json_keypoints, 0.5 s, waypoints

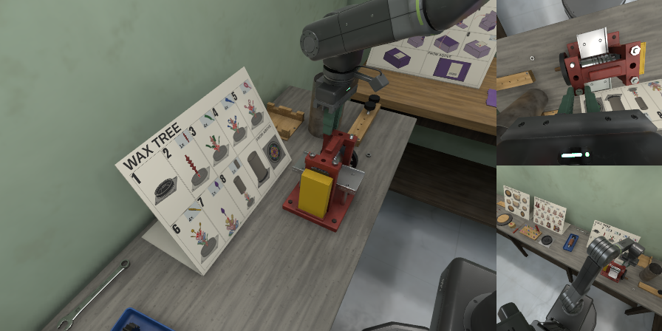R 496 -235 180, -1 0 -100, 14 99 0, 20. Camera 326 355 626, 42 -59 -69, -84 -54 -5
{"arm": {"points": [496.5, -235.1, 300.4, 493.0, -254.6, 180.4, 498.4, -214.8, 180.4]}}

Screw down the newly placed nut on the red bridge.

{"arm": {"points": [496.0, -234.5, 300.2, 512.6, -245.2, 180.1, 478.2, -224.6, 180.2]}}
